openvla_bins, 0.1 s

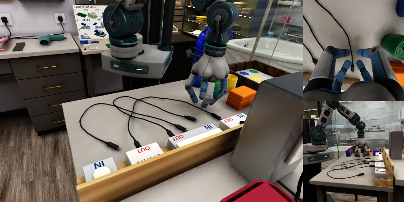R 178 -6 636, -6 85 53, 99 11 -8, 33, tips 0 -26 157, 26 0 157, 0 26 157, -26 0 158. Base. Camera 360, 5 -85 -53

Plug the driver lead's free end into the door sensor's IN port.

132 132 123 128 128 128 52 128 128 128 128 128 128 128 128 128 128 128 128 128 128 128
